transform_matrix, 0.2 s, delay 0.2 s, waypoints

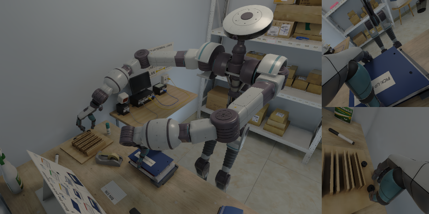R 692 -685 59, -1 0 -100, 84 -55 -1, 37, tips 21 30 153, 34 86 155, 9 87 154. L 612 -157 76, -1 0 -100, 100 3 -1, 119, tips 23 26 144, 30 -142 147, 6 -140 149. Base. Camera 1176 430 916, -63 -57 -52, -67 74 1
right matrix: 0.549 0.836 -0.006 0.692 0.836 -0.549 0.003 -0.685 -0.001 -0.007 -1.000 0.059; gripper: 0.037; thumb: 0.021 0.030 0.153; index: 0.034 0.086 0.155; middle: 0.009 0.087 0.154
left matrix: -0.029 1.000 -0.008 0.612 1.000 0.029 0.003 -0.157 0.003 -0.008 -1.000 0.076; gripper: 0.119; thumb: 0.023 0.026 0.144; index: 0.030 -0.142 0.147; middle: 0.006 -0.140 0.149
base: 0.000 0.000 0.000

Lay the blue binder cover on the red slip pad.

right matrix: 0.541 0.841 -0.006 0.693 0.841 -0.541 0.004 -0.685 0.000 -0.007 -1.000 0.043; gripper: 0.033; thumb: 0.021 0.032 0.153; index: 0.034 0.085 0.155
left matrix: -0.020 1.000 -0.006 0.612 1.000 0.021 0.019 -0.147 0.020 -0.006 -1.000 0.072; thumb: 0.021 0.021 0.146; index: 0.030 -0.125 0.153; middle: 0.006 -0.134 0.150
